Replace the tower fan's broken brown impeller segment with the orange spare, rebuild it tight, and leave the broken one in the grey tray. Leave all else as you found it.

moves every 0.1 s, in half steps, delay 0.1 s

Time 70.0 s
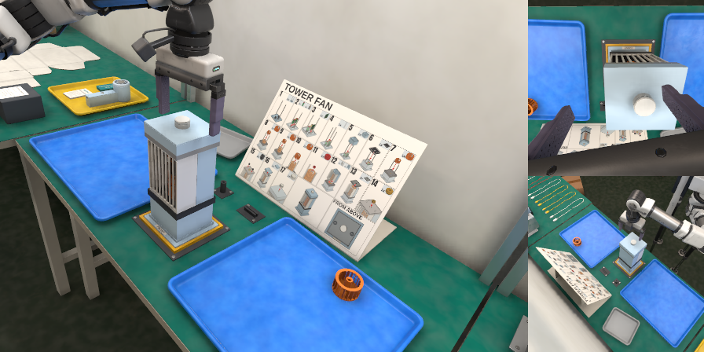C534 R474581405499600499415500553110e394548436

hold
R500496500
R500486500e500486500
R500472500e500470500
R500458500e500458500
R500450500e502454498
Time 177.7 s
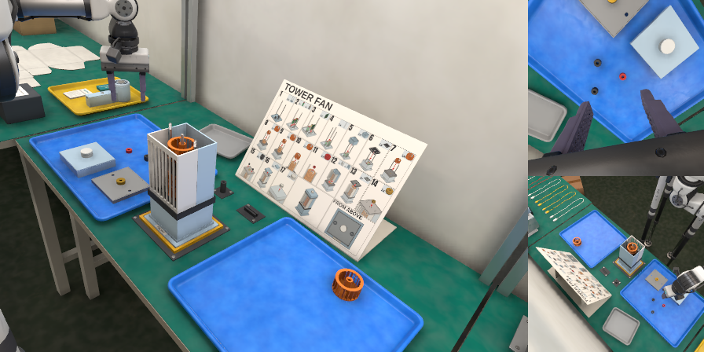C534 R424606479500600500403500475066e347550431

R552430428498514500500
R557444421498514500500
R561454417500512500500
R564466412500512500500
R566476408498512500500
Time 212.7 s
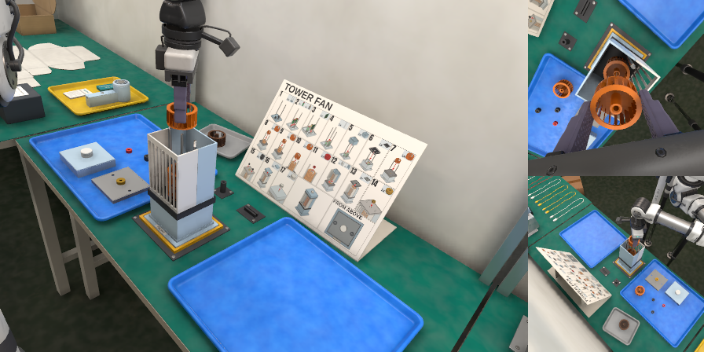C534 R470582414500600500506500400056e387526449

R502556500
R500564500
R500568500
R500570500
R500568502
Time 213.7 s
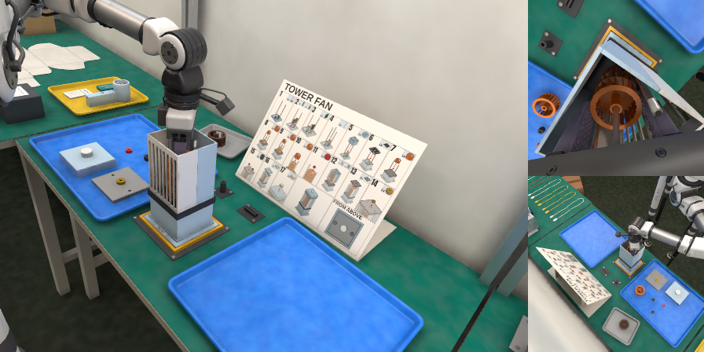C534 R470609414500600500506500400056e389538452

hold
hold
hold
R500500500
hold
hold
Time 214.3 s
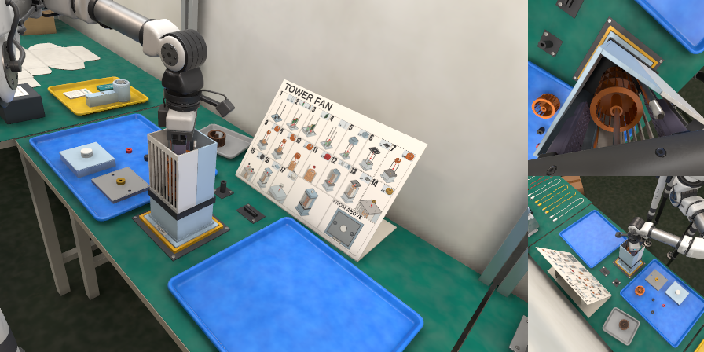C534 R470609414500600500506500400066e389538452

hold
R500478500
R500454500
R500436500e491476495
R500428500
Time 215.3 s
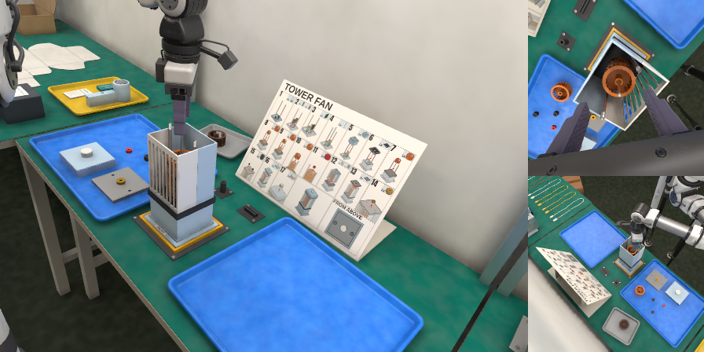C534 R469586417500600500506500400069e384529449

R466494604
R467502606
R466508604
R469526597
R472548589
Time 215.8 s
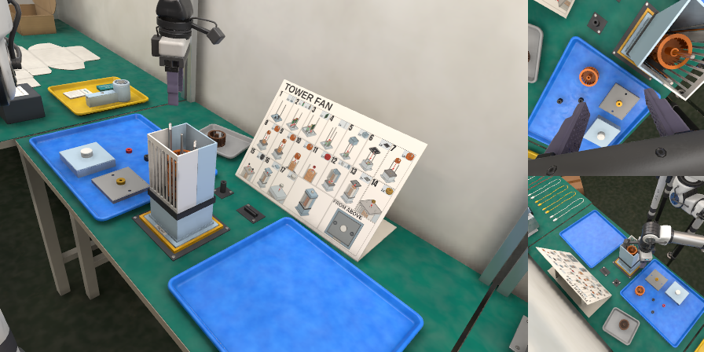C534 R461585443501600499506499400069e370533445

R478572572
R484588555
R489600538e496558503
R491604525
R494608517
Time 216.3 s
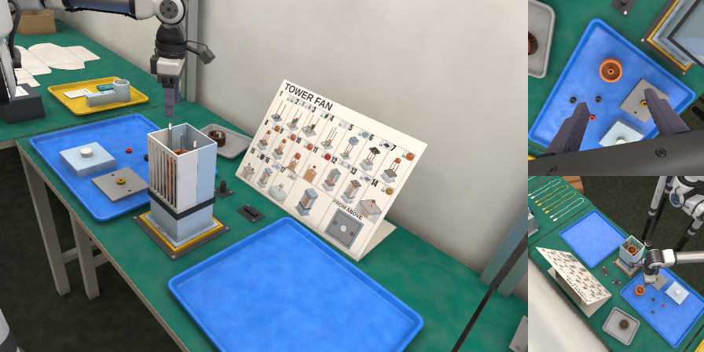C534 R455604461500600499506499400069e366544444

R497608510
R501602504
R500592500
R500570500
R500546500
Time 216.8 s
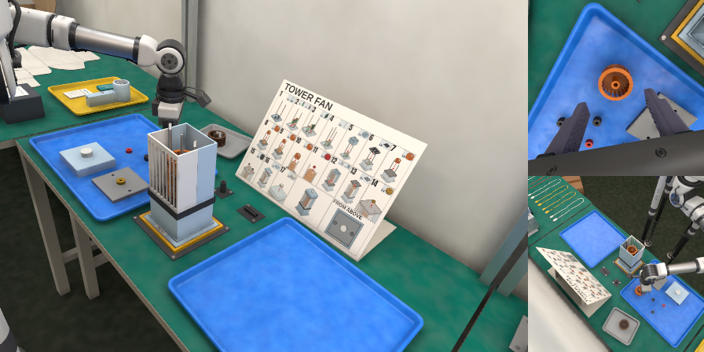C534 R454631463500600499506499400069e367558444

R500524500
R500512500
hold
hold
R500500500
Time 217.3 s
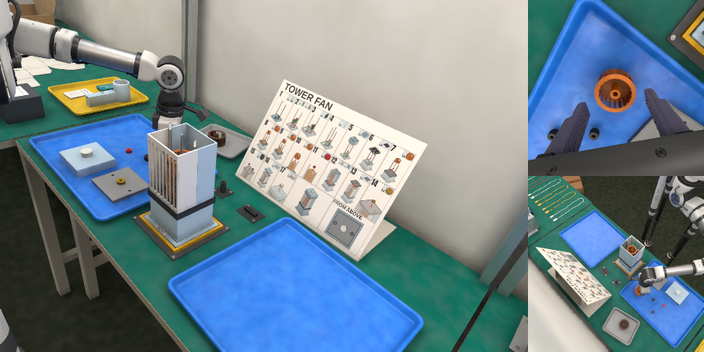C534 R454638463500600500506500400069e368561444

hold
R500504500
R500522502
R503540504
R502542502
R500532500
R498518500
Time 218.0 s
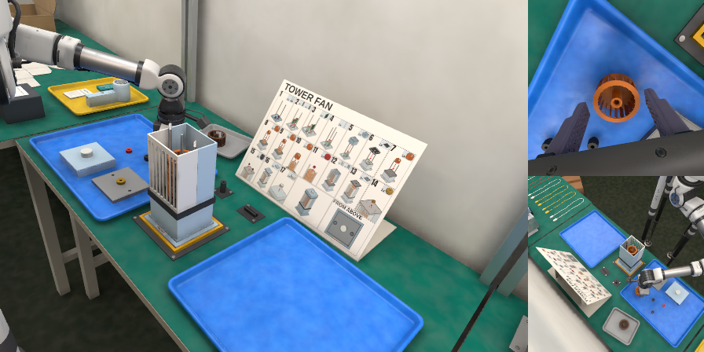C534 R455645464500600500506500400069e369564444

R500510500
hold
hold
R500500500500500500496
hold
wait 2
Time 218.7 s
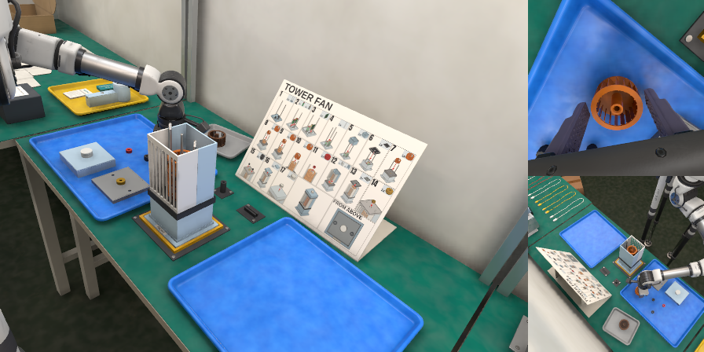C534 R455647464500600500506500400069e369566444

hold
R500498500500500500496
hold
R500500500500500500496
Re500508498
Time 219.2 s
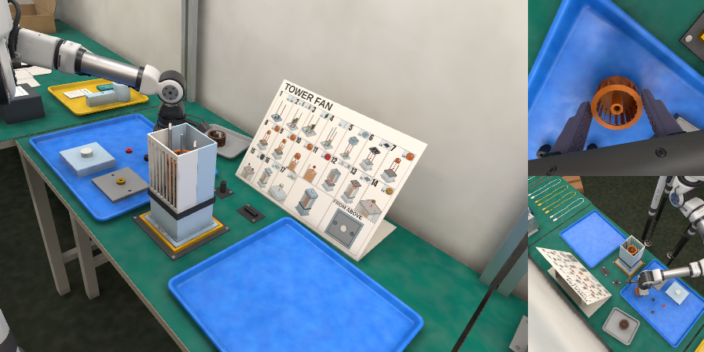C534 R455647464500600500506500400061e369565444

R500500500500500500496
hold
R500500500500500500496
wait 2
R500470500
R500438500
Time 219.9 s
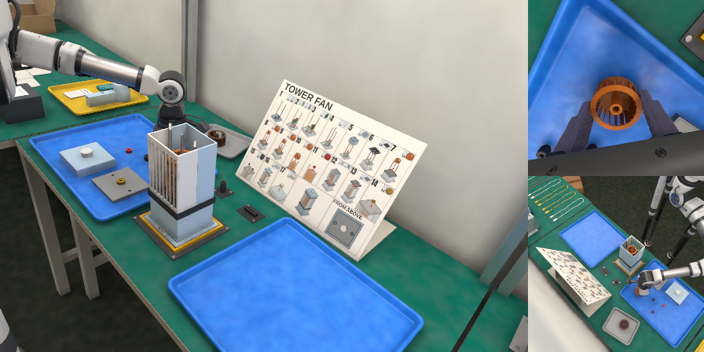C534 R455647464500600500506500400056e369566444

R500410498
R499396496
R501388494
R503388492
R503390490
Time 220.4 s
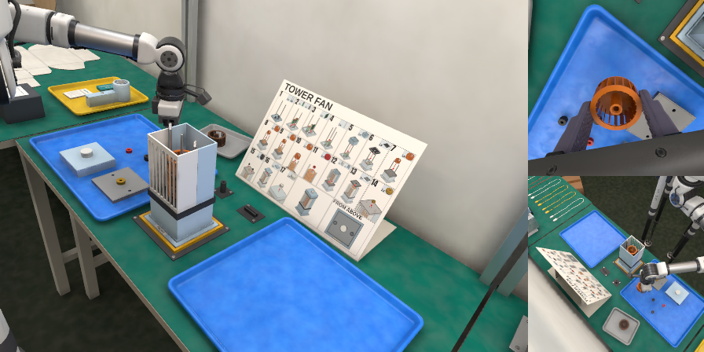C534 R455624463501600500506500400056e367554444

R504390485e502454500
R507392479
R510394468
R514400456
R518410443
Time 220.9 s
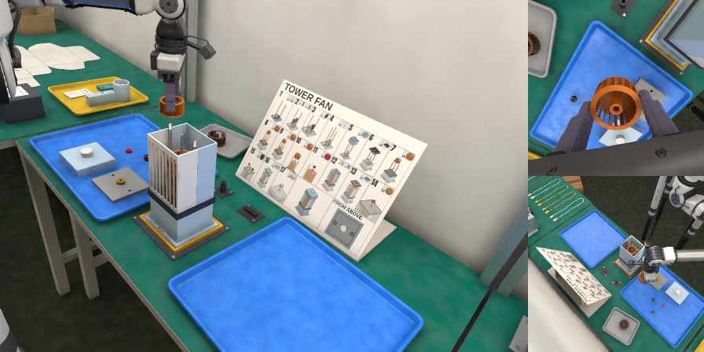C534 R456595458501600500506500400056e367540444

R524436424
R529460409
R534484398
R535496394500500500500
R532502397
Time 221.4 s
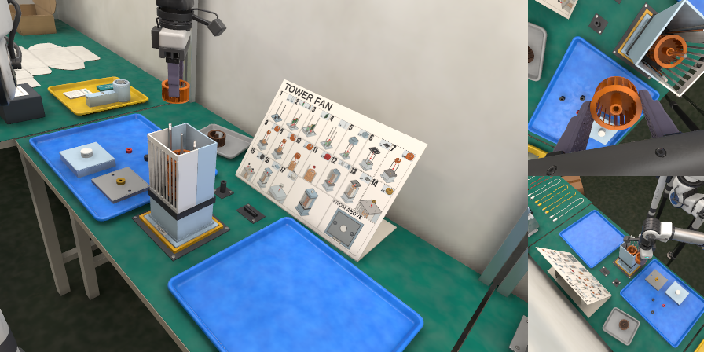C534 R463580438500600500506500400056e373530445

R529500407
R524500428
R515500451
R508502473
R504500487
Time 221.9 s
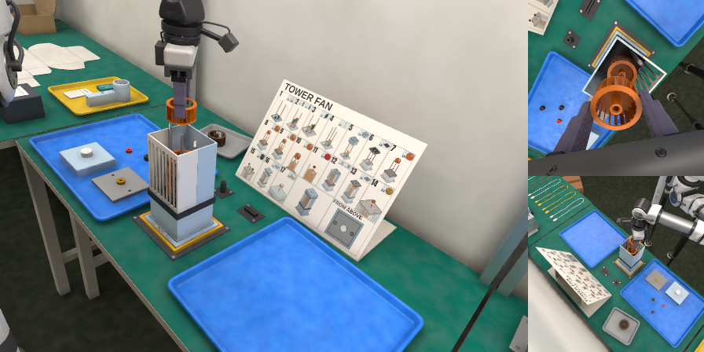C534 R470580416500600501506501400056e385524448

R501500496
hold
hold
R500514500
R502530500
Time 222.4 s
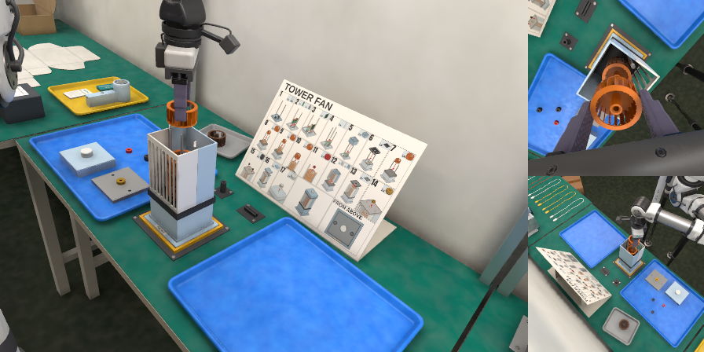C534 R470580415500600500506500400056e386524449

R502546500
R500554500e503532510
R500562500e503534510
R500564500
R500554500
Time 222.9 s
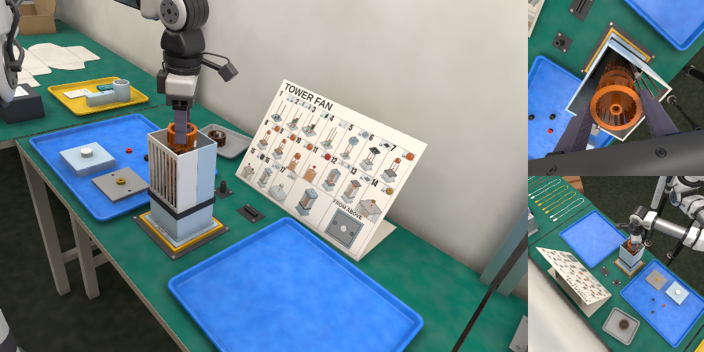C534 R470594414500600500506500400056e388530451

R500538500
R500522500
R500510500500500500510
hold
R500502502
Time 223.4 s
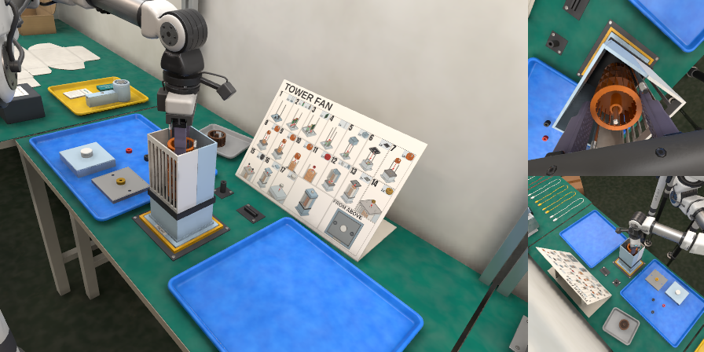C534 R470601414500600500506500400058e388533451

hold
hold
hold
hold
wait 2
R500478500
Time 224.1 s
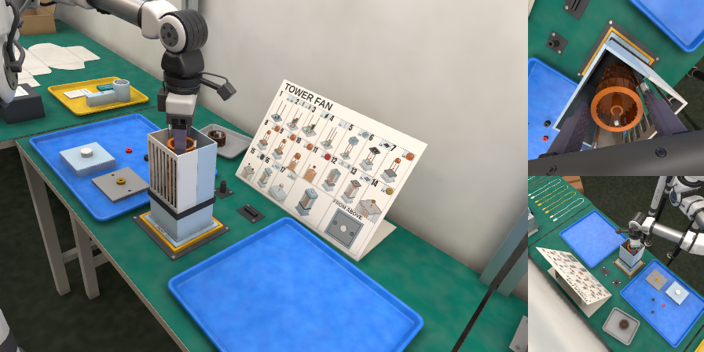C534 R470601414500600500506500400066e388534451

R500454500
R500434498
R496430503500500500496
R476444532
R454464561498502500500
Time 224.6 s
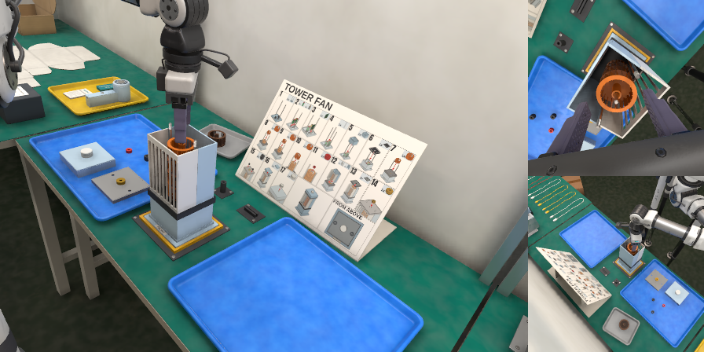C534 R470589415500600501506501400066e387528450

R441484581498506500500
R437494586500510500496
R436500588502512502500e423534469
R436502588502512502496e431532467
R436504588500512502500
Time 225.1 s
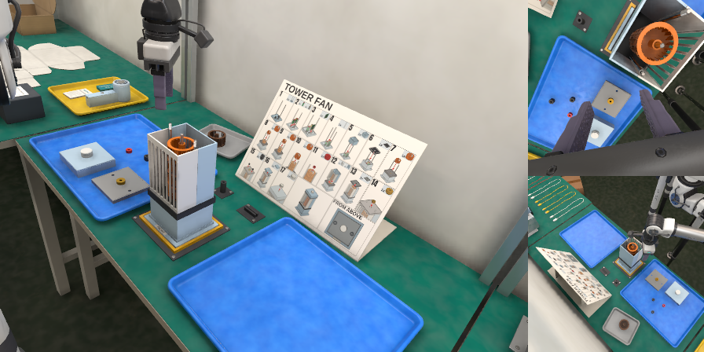C534 R456584434501600500500500400058e366533442

R436508588500512502496
R438514588500512502500
R437520586500512500496
R439528583502514500500
R441538581502514500496
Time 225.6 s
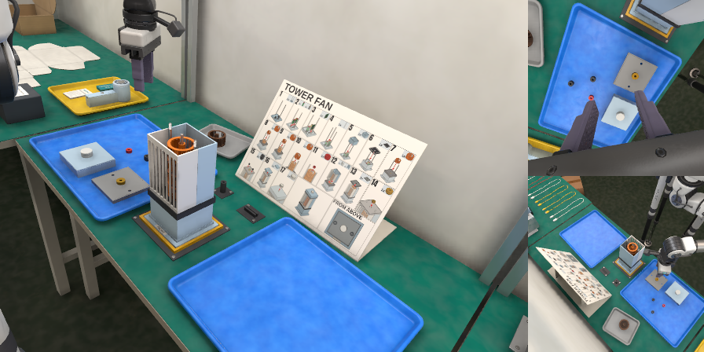C534 R439587457500600499489499401046e352539434

R445550579502512502500
R448560572500512502496
R454572563500512500500
R461582556502512500496
R468590545502514500500
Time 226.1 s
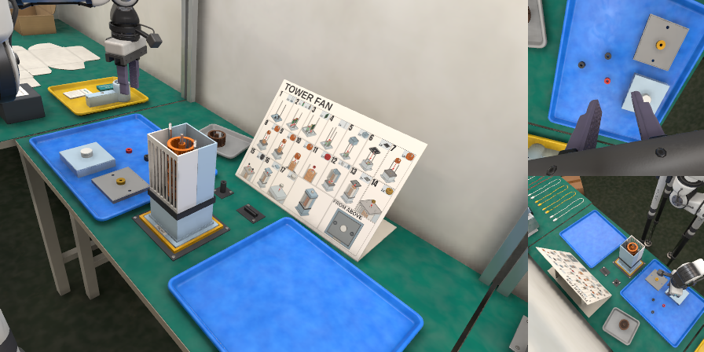C534 R425601477500600499477499403038e347548431

R476598534502514500496
R485604522500512500500e504556497
R490604516500508502500
R495600509502506502500
R498590502502504500500
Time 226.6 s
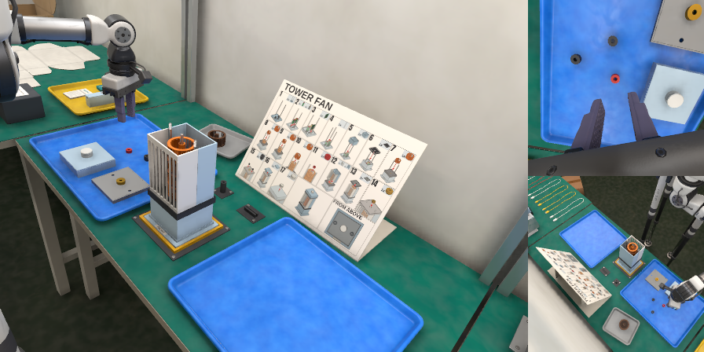C534 R419627485500600499467499406030e348561430

R500568500
R500546500500500500497
R500524500
R502512500
hold
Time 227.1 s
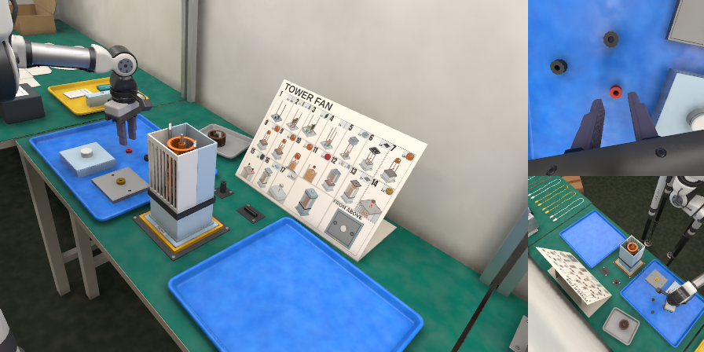C534 R419643485500600500465500406030e349568430

hold
R500500500
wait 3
R500518500
R498536500
R500538500
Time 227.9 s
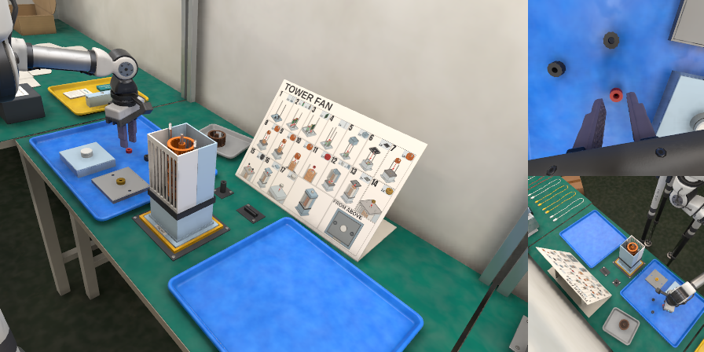C534 R419646485500600500465500406027e350569430

R500528500e504520497
R500516500
R500508500
hold
hold
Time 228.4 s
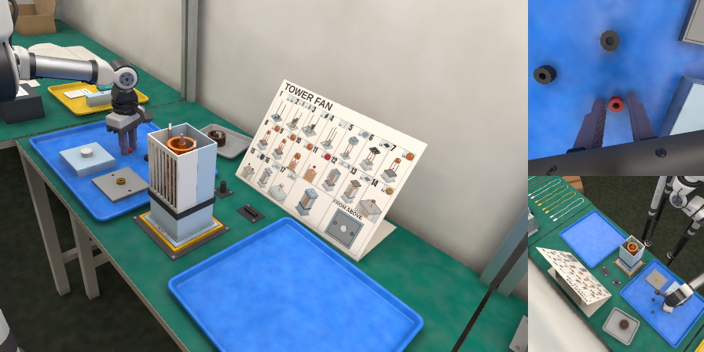C534 R419652485500600500465500406027e351573429

R500500500500500500473
hold
hold
hold
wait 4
R500470500
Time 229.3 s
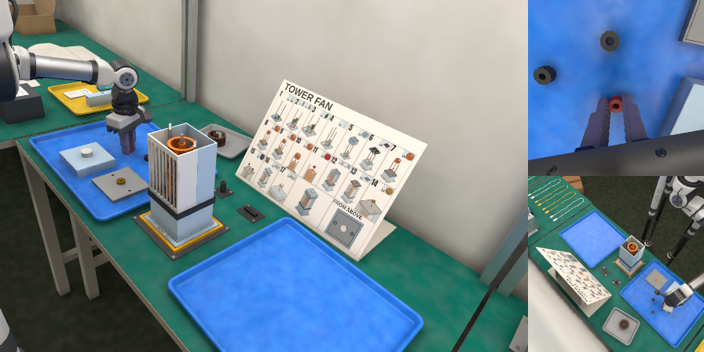C534 R419652485500600500465500406017e351573429

R500436500
R502408498500504500500
R503394493500506500500
R507388489500508500500e488448500
R512388482500510500500e492450501
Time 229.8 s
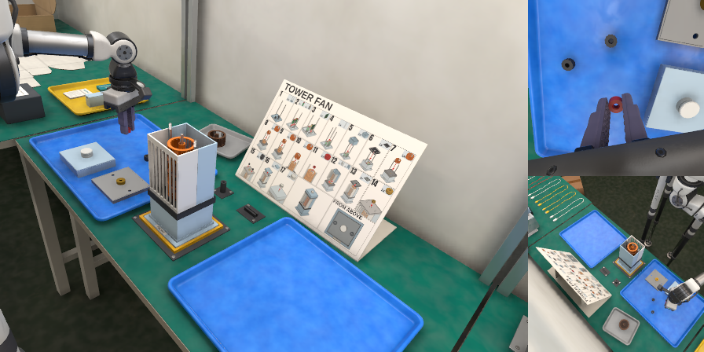C534 R419631485500600501463501407017e348563430

R519392475498512500500e496452503
R524394468498514500500
R530400457500514500500
R537410446500512500500
R546418437498512500500
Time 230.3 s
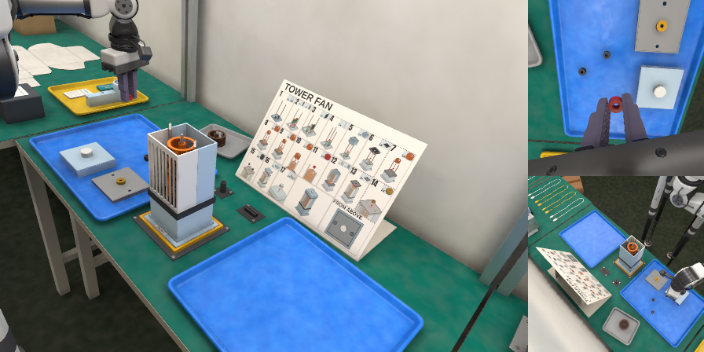C534 R425604476500600501452501412017e347550430

R553428430498514500500
R558442423500514500500
R561454417500514500500
R562466412498512498500
R566476410498512498500
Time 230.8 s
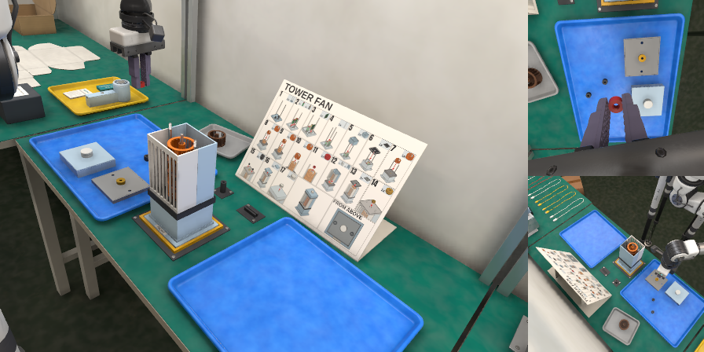C534 R440587456500600501442501419017e352540434

R568486410498514500500
R568492408498514500500
R568496408500512498500
R568500408500512498500
R566502410500510500500
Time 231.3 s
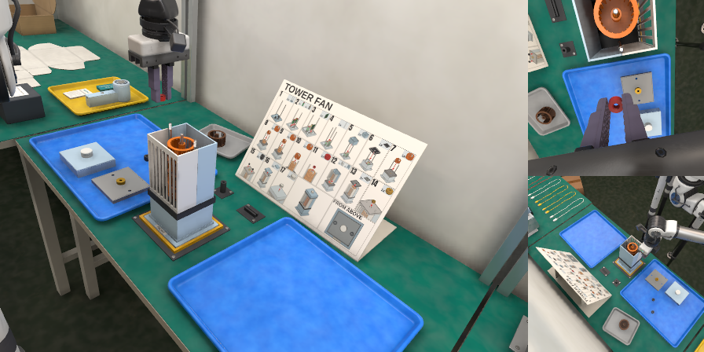C534 R457584432500600501433501426017e366534443

R561500417498506500500
R546500437
R532500457
R517500475
R508500489
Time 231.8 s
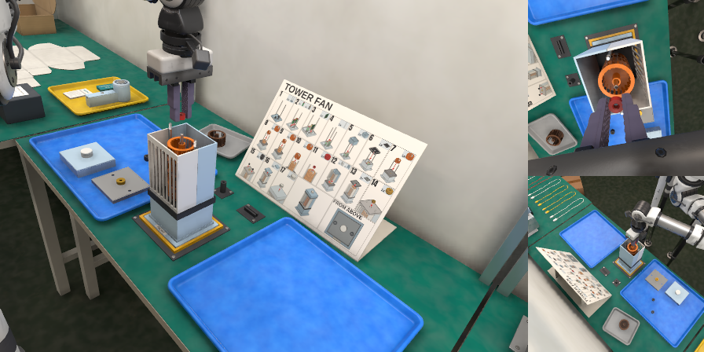C534 R469584415500600500430500428017e385529450

R503500495
hold
hold
hold
R500518500
R500536500
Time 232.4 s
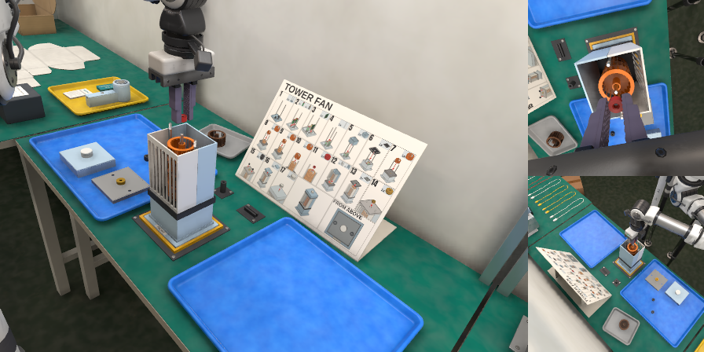C534 R470584414500600500430500428017e387529450

R500544500
R500542500
R498538500
R500530500
R500518500
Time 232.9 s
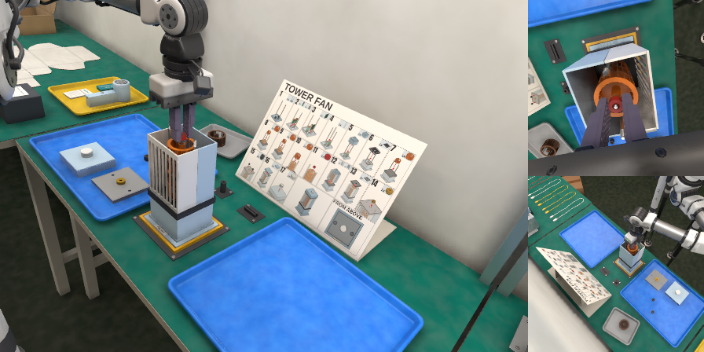C534 R470595414500600500430500428017e388534451

R500510500
hold
hold
R500508500
R500516500
R500520500
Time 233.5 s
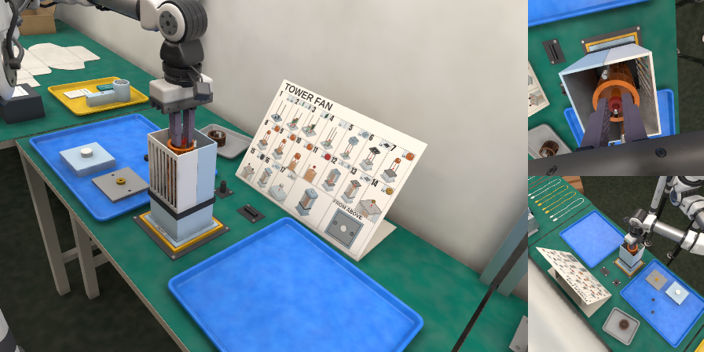C534 R470597414500600500430500428017e388535452

R500526500
R500530502
R500532500
hold
hold
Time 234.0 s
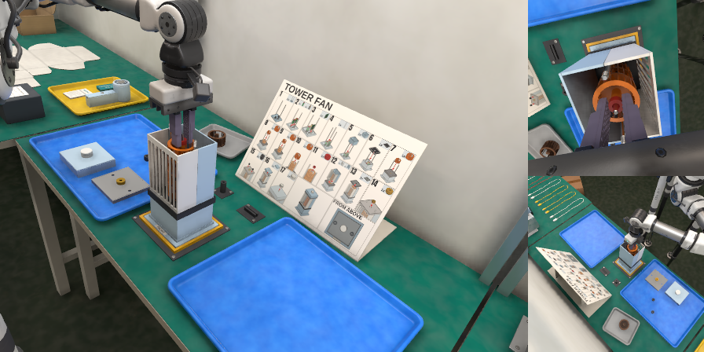C534 R470597414501600501430501428017e388535452

R498524502e500516500
R498516502e498514500
R498508500
R500502500
R500498500
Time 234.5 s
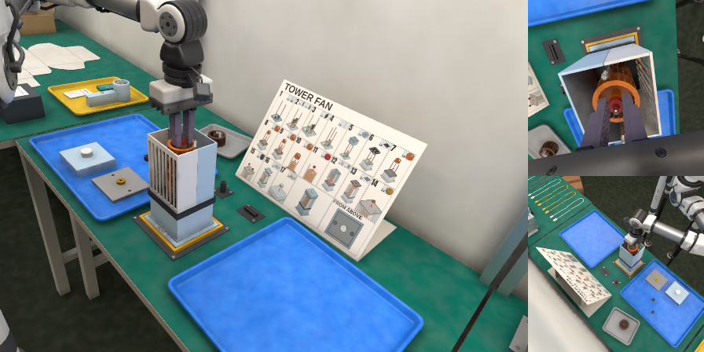C534 R470597414500600500430500428017e388536452

R500494500
hold
hold
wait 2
R500502500
R500504500
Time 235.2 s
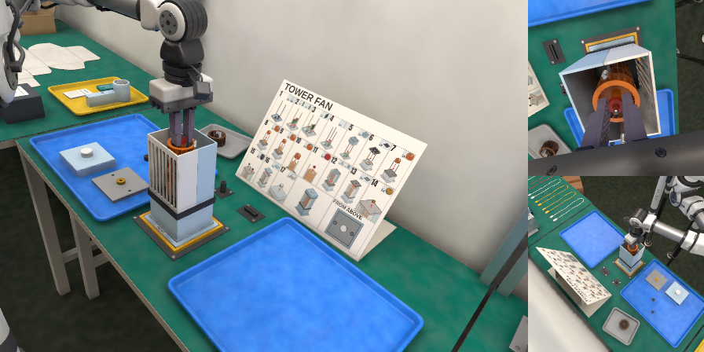C534 R470597414500600500430500428017e388535452

R500504500500500500510
R500502500500500500505
R500500500
hold
hold
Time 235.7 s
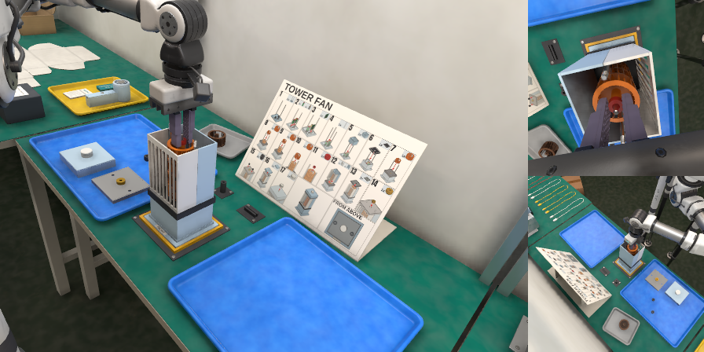C534 R470597414500600500430500428020e388536452

hold
hold
R500484500
R500468500
R500454500
R494450503500500500540
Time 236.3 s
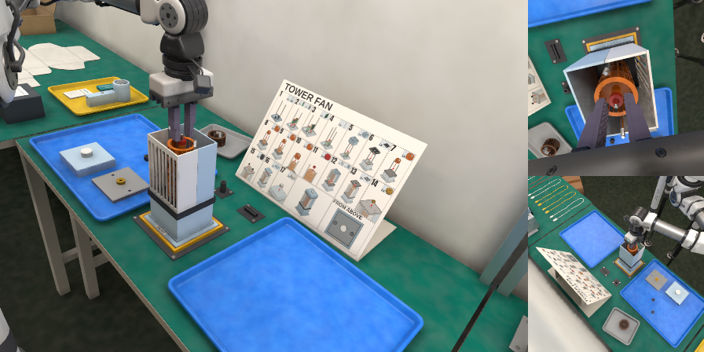C534 R470593414500600500430500428022e388534451

R465456523500500500540
R432468546500500500540
R411484559500500500540
R406496562500500500540
R406504564500500502540
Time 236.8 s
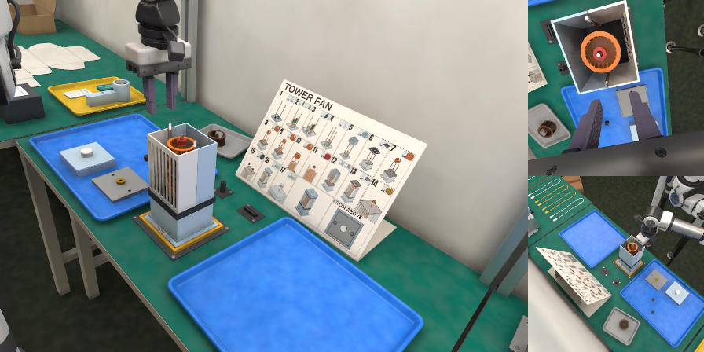C534 R456584424501600500430500428042e371533445

R406510564500500502540
R411532559500500502540
R422558551500500500540
R439582543500500500530
R454598533
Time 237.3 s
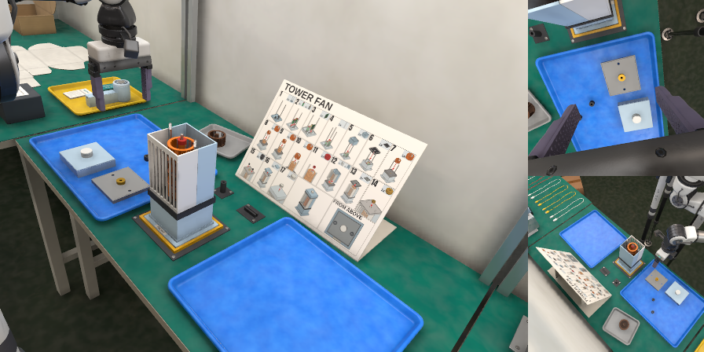C534 R433593439501600499430500428102e346544429

R469606523502500502500
R478610515e482560476
R487612510
R493612505
R496608503
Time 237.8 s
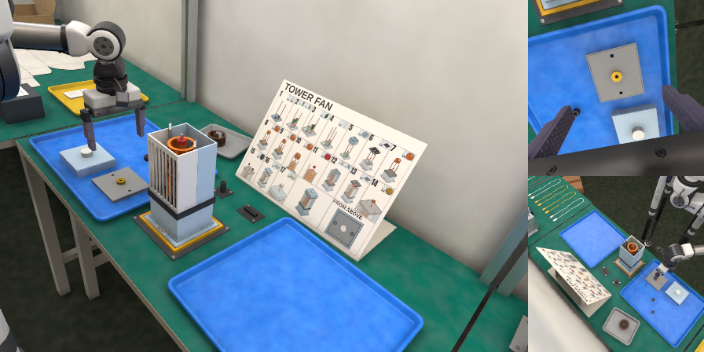C534 R427622444500600500430500428110e339559421

R498600502e505550491
R498578500e507542493
R500554500
R500530500
R500514500
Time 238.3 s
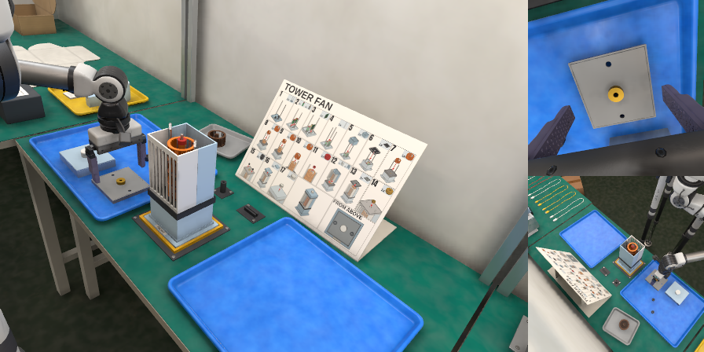C534 R426643444500600500430500428110e340570419

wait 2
R500500500
hold
R500504500
R500518502
R500534502
